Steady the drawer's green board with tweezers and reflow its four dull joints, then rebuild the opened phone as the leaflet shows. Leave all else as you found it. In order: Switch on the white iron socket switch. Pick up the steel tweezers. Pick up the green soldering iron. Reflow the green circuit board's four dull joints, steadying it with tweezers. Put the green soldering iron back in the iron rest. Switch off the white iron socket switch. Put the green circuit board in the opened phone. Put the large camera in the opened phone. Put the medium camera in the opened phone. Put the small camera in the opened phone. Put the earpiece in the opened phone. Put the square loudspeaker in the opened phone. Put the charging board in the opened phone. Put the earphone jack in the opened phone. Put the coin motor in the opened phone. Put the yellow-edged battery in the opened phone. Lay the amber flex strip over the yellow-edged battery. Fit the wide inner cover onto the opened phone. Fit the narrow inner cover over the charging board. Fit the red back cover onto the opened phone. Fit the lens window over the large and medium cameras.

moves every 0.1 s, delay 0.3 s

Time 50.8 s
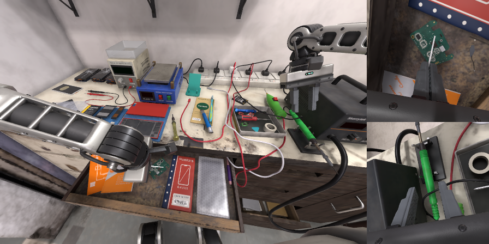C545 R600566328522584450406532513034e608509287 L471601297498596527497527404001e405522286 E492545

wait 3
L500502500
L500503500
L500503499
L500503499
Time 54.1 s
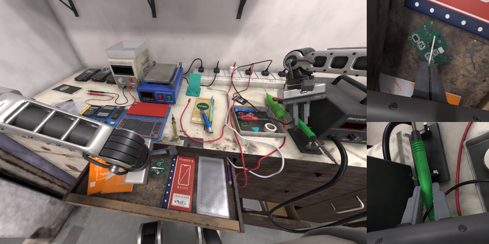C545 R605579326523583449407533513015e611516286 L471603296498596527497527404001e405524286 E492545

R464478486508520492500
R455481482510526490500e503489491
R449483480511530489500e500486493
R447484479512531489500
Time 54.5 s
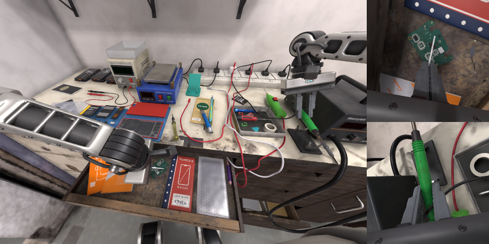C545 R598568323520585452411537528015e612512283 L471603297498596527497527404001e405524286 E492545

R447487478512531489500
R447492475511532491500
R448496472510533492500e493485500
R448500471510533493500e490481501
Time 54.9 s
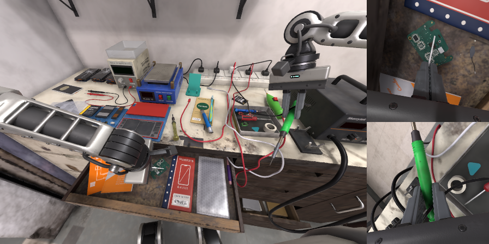C545 R576561315516590460439541568015e613507280 L471603297498596527497527404001e405524286 E492545

R448502470509534494500
R449503469509534494500e485487509
R449504470508533495500e480484511
R451509473507530496500
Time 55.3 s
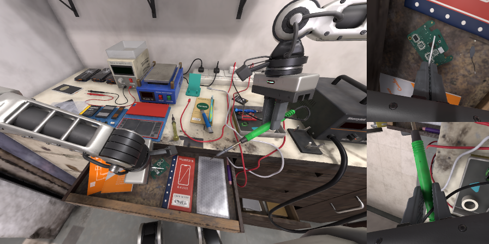C545 R554560303510594469484533593015e609501280 L471603297498596527497527404001e405524286 E492545

R454515479506525497500
R460527490504516499500
R466538500501508500500
R475538504500503501500e467505525
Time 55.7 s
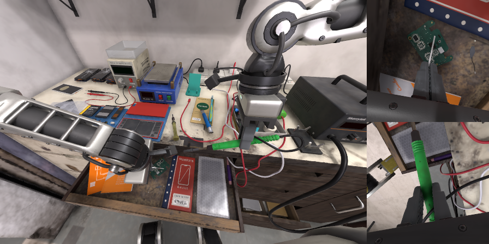C545 R534562291506597477530520593015e600493285 L471603297498596527497527404001e405524286 E492545

R483532504
R490520503
R496510501
R499504501
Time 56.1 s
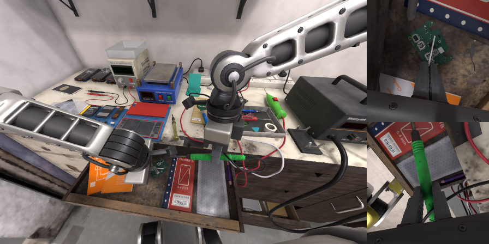C545 R521577290504598478540518590015e585491295 L471603296498596527497527404001e405524286 E492545

R500501500
hold
hold
hold
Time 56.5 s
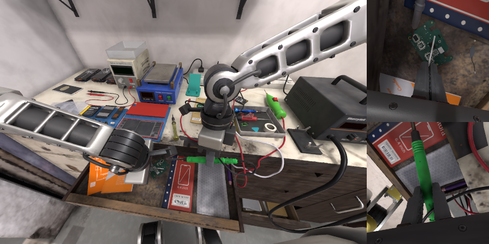C545 R519581291503598479540518590015e581493298 L471603297498596527497527404001e405524286 E492545

R498504502
R496508503
R495510504
R495510504
R497508503
R498506502
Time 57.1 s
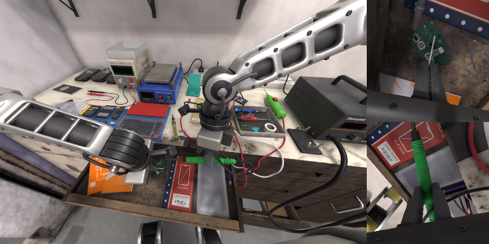C545 R518583291503598479540518590015e579494299 L471603297498596527497527404001e405524286 E492545

R499505501
R500504500
R500502500
hold
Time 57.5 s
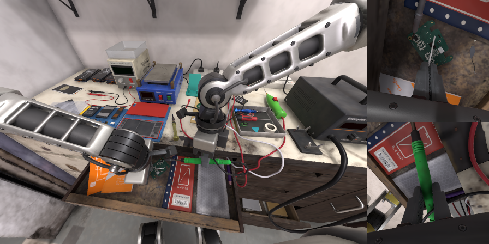C545 R517586292503598479540518590015e577496301 L471603297498596527497527404001e405524286 E492545

hold
R500501501
R500502501
hold
R500501500
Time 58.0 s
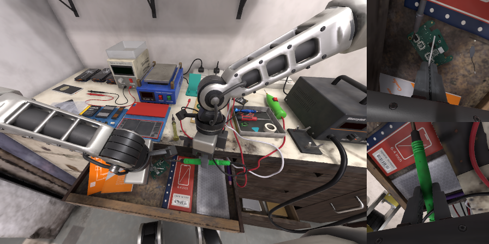C545 R517588293503598479540518590015e577496302 L471603297498596527497527404001e405524286 E492545

hold
hold
hold
hold
hold
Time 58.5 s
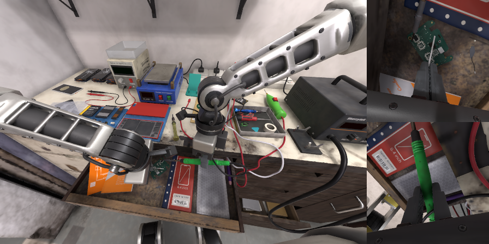C545 R517588293503598479540518590015e577497302 L471603297498596527497527404001e405524286 E492545

hold
hold
hold
hold
R500500500500500499500
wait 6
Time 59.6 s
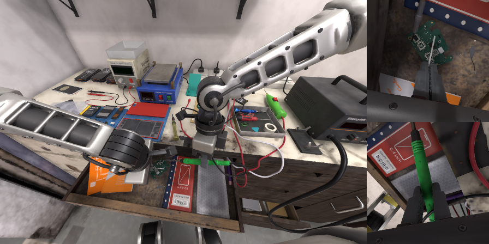C545 R517588293504598479540518590015e576497302 L471603297498596527497527404001e405524286 E492545

hold
hold
hold
hold
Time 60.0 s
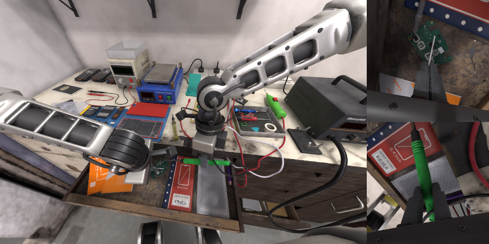C545 R517588293504598479540518590015e576497302 L471603297498596527497527404001e405524286 E492545

hold
hold
hold
hold
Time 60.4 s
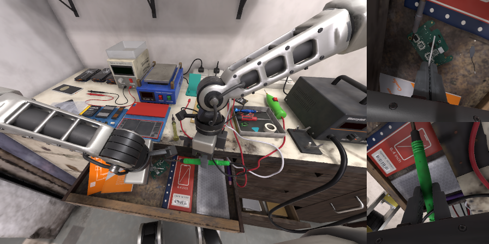C545 R517588293504598479540518590015e576497302 L471603297498596527497527404001e405524286 E492545

hold
hold
hold
hold
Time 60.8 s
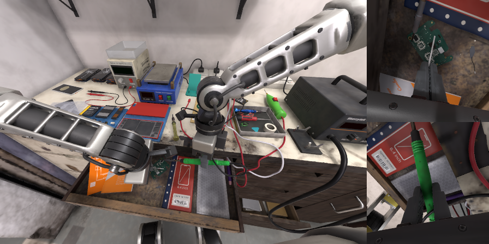C545 R517588293504598479540518590015e576497302 L471603297498596527497527404001e405524286 E492545

hold
R500498500
R499497499
hold
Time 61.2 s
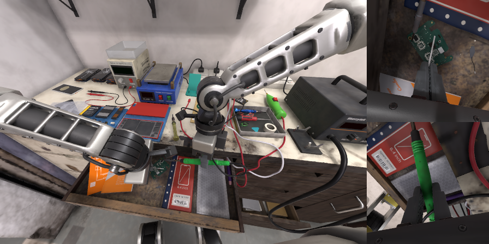C545 R517588293504598479540518590015e576497302 L471603297498596527497527404001e405524286 E492545

R499500499
R499502499
R500504500
hold
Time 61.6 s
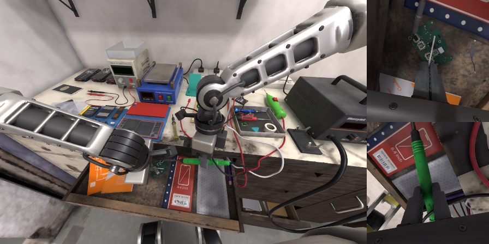C545 R516587293504598479540518590015e576496302 L471603297498596527497527404001e405524286 E492545

R500501500
hold
hold
hold
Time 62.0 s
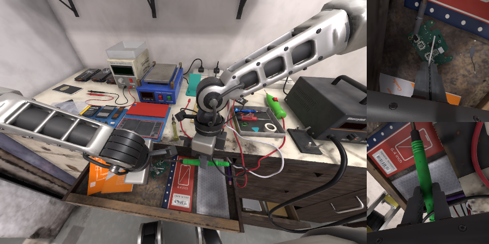C545 R516588292503598479540518590015e576497302 L471603297498596527497527404001e405524286 E492545

hold
hold
hold
hold
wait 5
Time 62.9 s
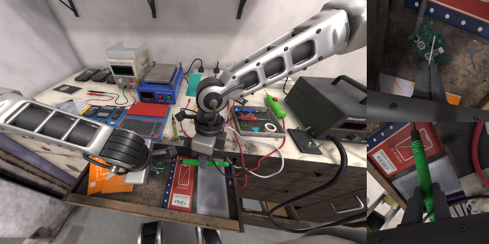C545 R516588292504598479540518590015e576497302 L471603297498596527497527404001e405524286 E492545

hold
hold
hold
hold
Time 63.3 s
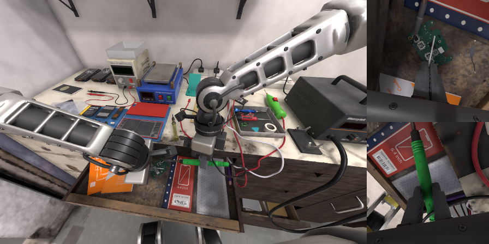C545 R516588292504598479540518590015e576497302 L471603297498596527497527404001e405524286 E492545

hold
hold
hold
hold
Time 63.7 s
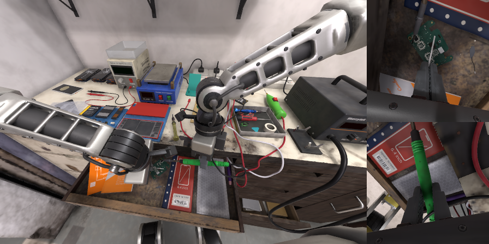C545 R516588292504598479540518590015e576497302 L471603297498596527497527404001e405524286 E492545

hold
hold
hold
hold
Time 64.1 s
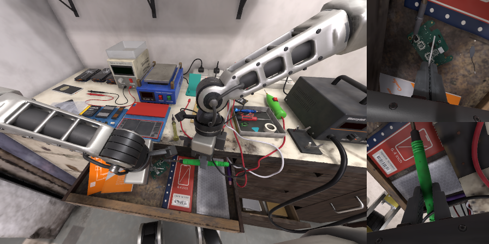C545 R516588292504598479540518590015e576497302 L471603297498596527497527404001e405524286 E492545

hold
hold
hold
R500498500
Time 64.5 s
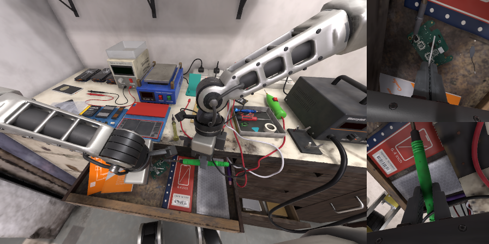C545 R516588292504598479540518590015e576497302 L471603297498596527497527404001e405524286 E492545

R500497500
R500499499
R500501498
R500503499
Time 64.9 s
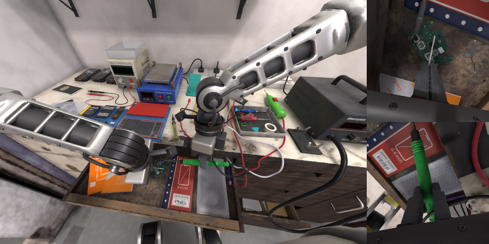C545 R516588292504598479540518590015e576497302 L471603297498596527497527404001e405524286 E492545

R500504500
hold
R500501500
hold
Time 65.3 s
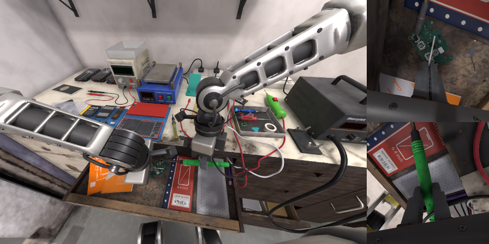C545 R516588292504598479540518590015e576497302 L471603297498596527497527404001e405524286 E492545

hold
hold
hold
hold
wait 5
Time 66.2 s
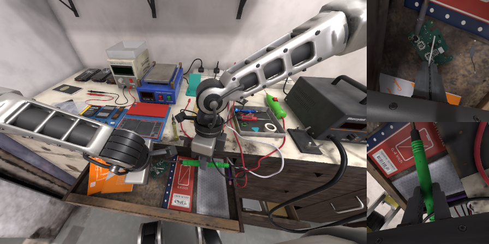C545 R516589292503598479540518590015e576497303 L471603297498596527497527404001e405524286 E492545

hold
hold
hold
hold
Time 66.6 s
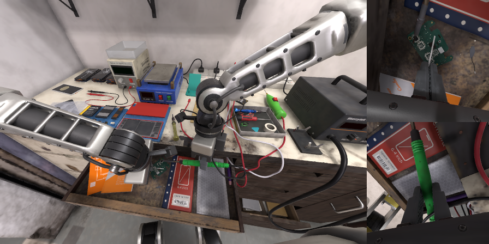C545 R516589292503598479540518590015e576497303 L471603297498596527497527404001e405524286 E492545

hold
hold
hold
hold
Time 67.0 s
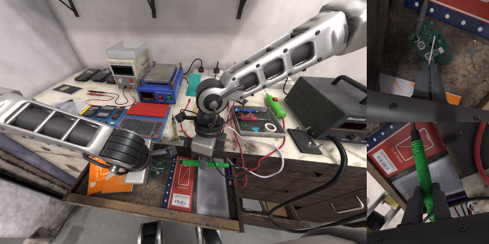C545 R516589292503598479540518590015e575497303 L471603297498596527497527404001e405524286 E492545

hold
hold
hold
hold
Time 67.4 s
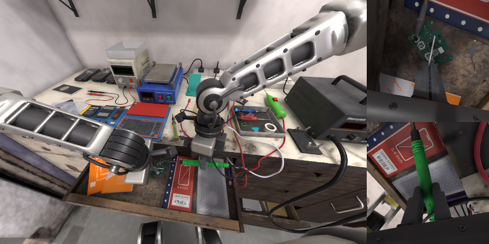C545 R516589292503598479540518590015e575497303 L471603297498596527497527404001e405524286 E492545

hold
hold
hold
hold
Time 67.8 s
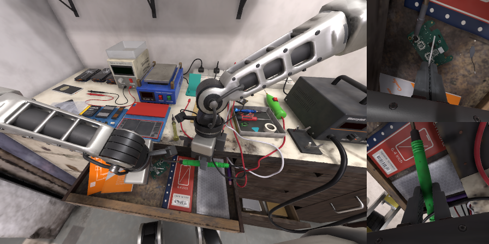C545 R516589292503598479540518590015e575497303 L471603297498596527497527404001e405524286 E492545

R500498500
R500497499
R499498499
R499501498
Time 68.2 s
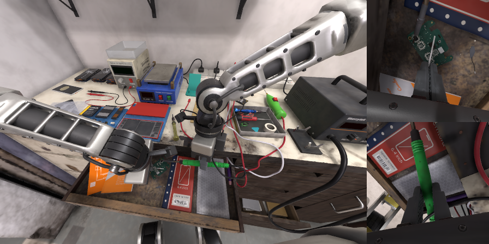C545 R516589292504598479540518590015e575497303 L471603297498596527497527404001e405524286 E492545

R499503499
R500504499
hold
hold
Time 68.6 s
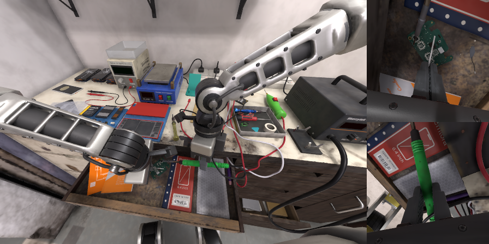C545 R516589291504598479540518590015e575497302 L471603297498596527497527404001e405524286 E492545

hold
hold
hold
hold
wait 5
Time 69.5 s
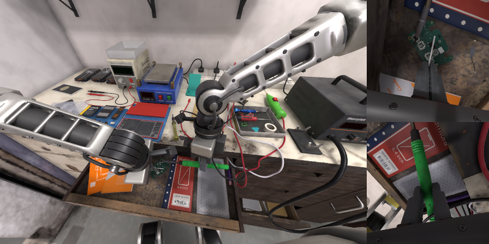C545 R516589291503598479540518590015e575497303 L471603297498596527497527404001e405524286 E492545

hold
hold
hold
hold
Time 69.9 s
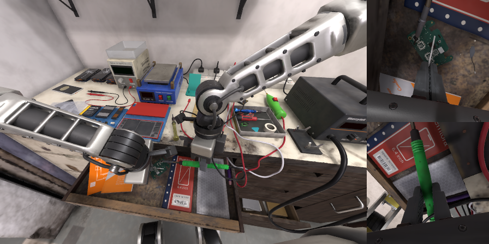C545 R516589291503598479540518590015e575497303 L471603297498596527497527404001e405524286 E492545

hold
hold
hold
hold
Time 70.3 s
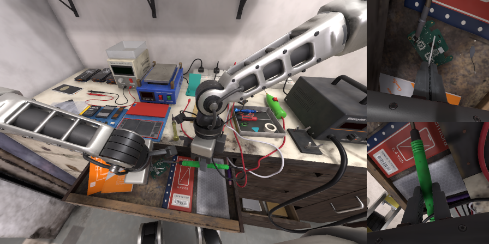C545 R516589291503598479540518590015e575497303 L471603297498596527497527404001e405524286 E492545

hold
hold
hold
hold
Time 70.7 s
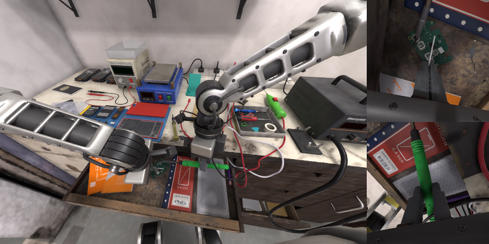C545 R516589291503598479540518590015e575497303 L471603297498596527497527404001e405524286 E492545

hold
hold
hold
hold
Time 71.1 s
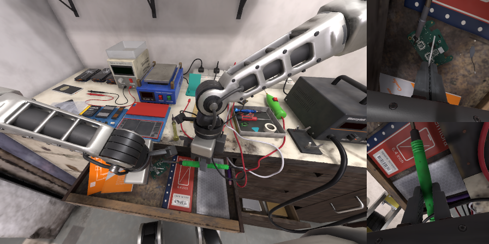C545 R516589291503598479540518590015e575497303 L471603297498596527497527404001e405524286 E492545

hold
hold
hold
hold
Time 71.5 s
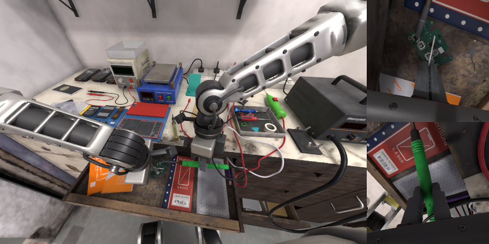C545 R516589291503598479540518590015e575497303 L471603297498596527497527404001e405524286 E492545

hold
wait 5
R501496500
R502492499
R505490495
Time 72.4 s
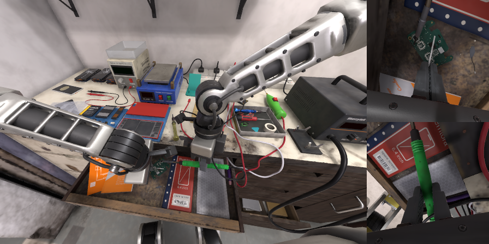C545 R516589291503598479540518590015e575497303 L471603297498596527497527404001e405524286 E492545

R509491492e510492491
R507494494e507494493
Re503498498
hold
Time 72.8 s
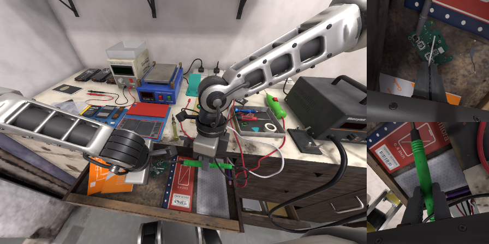C545 R518586290504598479540518590015e577496301 L471603297498596527497527404001e405524286 E492545

hold
R504492499
R510481497
R518468494
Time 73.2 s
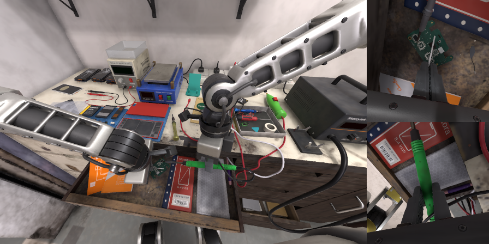C545 R519585289504598479540518590015e579494300 L471603297498596527497527404001e405524286 E492545

R525460494499498500500
R532462502498490501500e541500471 L499498500
R538471511496482502500e540509475 L499495500500499500500
R544481521495474503500e535519481 L499492500500492498500
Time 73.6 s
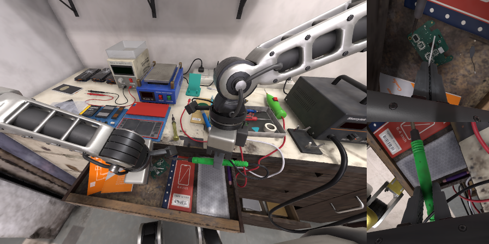C545 R524575287503598479540518590015e586491295 L471603297498596527497527404001e405524286 E492545

R548488529494468503500e529523486 L498493500500484496500
R550492533493466503500e523523490 L497497499500475493500
R550493534493465504500e517519492 L496500498501468492500
R550493534493465505500e513516494 L495502498501464491500
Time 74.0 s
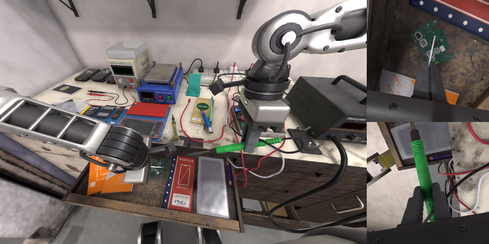C545 R541563293506597475510524597015e603495284 L471600296498596527505527404001e404523286 E492545

R550495532492466505500e509514496 L495503497501464490500
R552500529491466505500e508513497 L495502497501464490500
R554505526491466506500e508513496 L494502498501464491500
R555510522490467507500e507513497 L495502498501464491500
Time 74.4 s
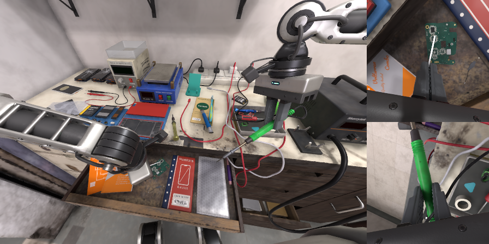C545 R563560307513595470460533586015e612504279 L469601296497596526552524418001e401527284 E492545

R555514519489467507500e505513499 L495503497501464491500
R553516518490468507500e504511499 L495503497501464491500
R549517516491471506500 L495503498501465491500
R536519512493479504500 L495504498501469492500
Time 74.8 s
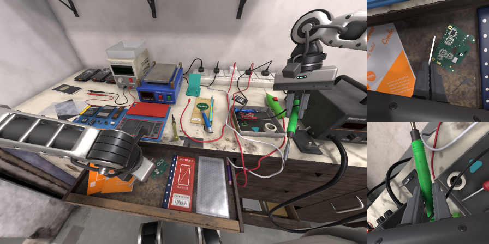C545 R585563318519591464422536551015e615510278 L467601294497597526589514458001e398532282 E492545

R522520507496487502500 L496505498501476494500
R510516504498494500500 L498507499500486497500
R504511501 L500508500500494499500
R500506500 L500507500
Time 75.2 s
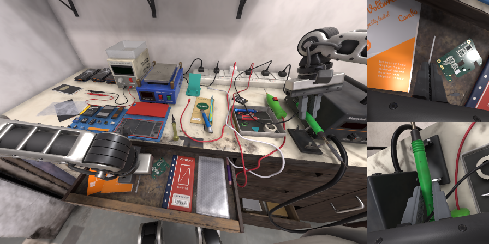C545 R603570323524589461407532516015e616514278 L464603293497597526600502505001e395537279 E492545

L500505500
L500503500
hold
hold
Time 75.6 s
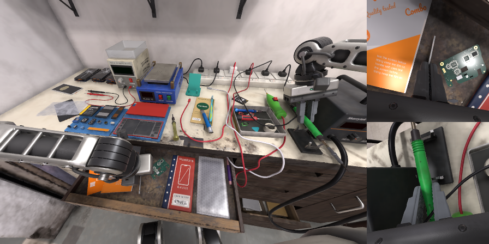C545 R604574324526588461406533513015e616516279 L464606293496597525599500514001e395541278 E492545

R500508501500500501500 L500500500500500499500
R500515501 L500500500500500499513
R501514500
R500509500
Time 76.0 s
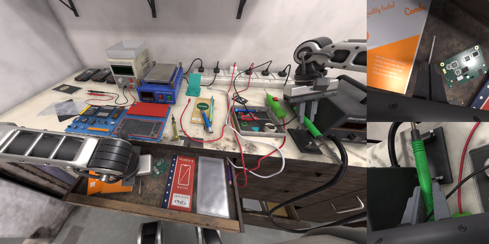C545 R604574324526589461406533513015e616516279 L464606293496597525599500514001e395541278 E492545

hold
R500502500500500500519
hold
hold
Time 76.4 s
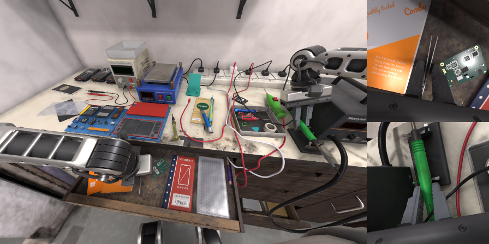C545 R604579324525589461406532512015e616517279 L464606293497597525599500514014e395541278 E492545

hold
hold
hold
R499496500 L500496500e502493502
